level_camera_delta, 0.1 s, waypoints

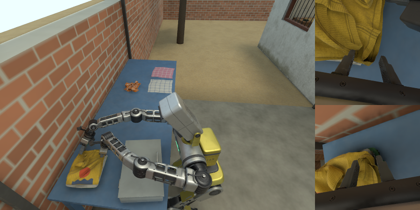R -528 950 644, -45 80 -40, 1 45 89, 38. L -388 957 639, -38 91 14, 2 -15 99, 54. Base. Camera 1013, -1 65 76, 100 1 0

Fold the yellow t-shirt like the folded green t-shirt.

R500499507502500500500 L501500508504500501500 B499500500
